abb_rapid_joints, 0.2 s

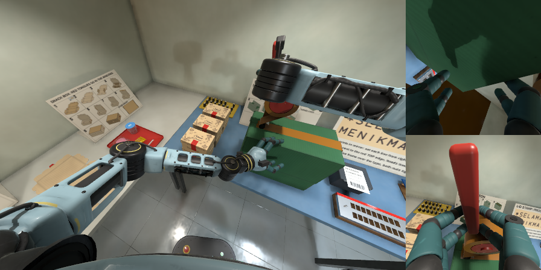R joints 103 40 -88 116 34 -100 164, 579 -184 461, 86 -36 -37, -29 -93 24, 16, tips 19 -18 129, 19 14 128, -19 16 128, -19 -16 129. L joints 62 7 -97 91 -29 -26 -49, 450 -247 229, 47 -87 -15, 58 18 80, 83, tips 18 51 131, 19 -48 131, -19 -48 131, -19 48 131. Torso joints 772. Base. Head 6 49. Camera 129 7 669, 66 6 -75, 10 -100 0
T_ROB_R: MoveAbsJ [103.1,40.4,-88.5,116.2,34.5,-100.3,164.3], vmax, fine, tool0;
T_ROB_R: g_MoveTo 16.0;
T_ROB_R: Set_thumb [19.0,-18.1,128.8];
T_ROB_R: Set_index [18.6,14.1,128.4];
T_ROB_R: Set_middle [-18.6,15.6,128.3];
T_ROB_R: Set_ring [-18.6,-16.4,129.0];
T_ROB_L: MoveAbsJ [61.5,6.9,-97.3,90.5,-28.9,-25.9,-49.4], vmax, fine, tool0;
T_ROB_L: g_MoveTo 83.2;
T_ROB_L: Set_thumb [18.1,51.1,130.5];
T_ROB_L: Set_index [18.6,-48.3,130.8];
T_ROB_L: Set_middle [-18.6,-47.9,131.2];
T_ROB_L: Set_ring [-18.6,48.3,131.0];
Set_torso [771.5];
Set_base [0.0,0.0,0.0];
Set_head [5.6,48.7];

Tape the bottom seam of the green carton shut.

T_ROB_R: MoveAbsJ [103.7,27.6,-91.0,105.8,34.0,-103.4,161.3], vmax, fine, tool0;
T_ROB_R: g_MoveTo 0.9;
T_ROB_R: Set_thumb [18.2,-4.8,123.3];
T_ROB_R: Set_index [17.6,-7.1,117.4];
T_ROB_R: Set_middle [-18.6,-8.5,116.9];
T_ROB_R: Set_ring [-18.6,7.5,117.0];
T_ROB_L: MoveAbsJ [61.2,6.9,-97.3,89.9,-28.2,-25.3,-48.7], vmax, fine, tool0;
T_ROB_L: g_MoveTo 68.2;
T_ROB_L: Set_thumb [20.1,31.7,131.5];
T_ROB_L: Set_index [18.6,-48.7,131.1];
T_ROB_L: Set_middle [-18.6,-47.9,131.0];
Set_base [0.1,0.1,0.0];
Set_head [5.8,48.8];
